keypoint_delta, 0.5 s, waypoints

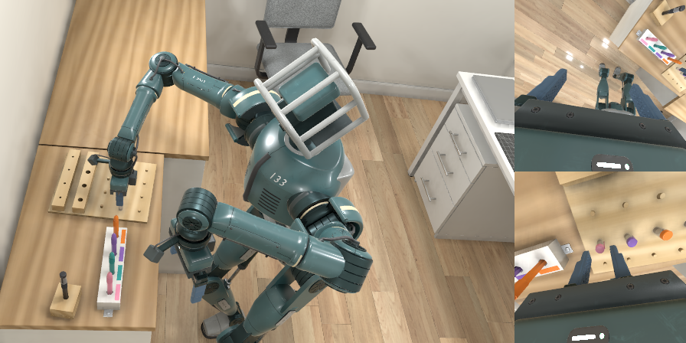R -166 1357 1093, 0 100 0, -1 0 100, 34. L 39 978 612, 0 100 0, -42 0 91, 110. Base. Camera 1428, 14 72 68, 98 -19 0

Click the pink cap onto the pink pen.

R499531500500499500501499500 L500500500 B500500500
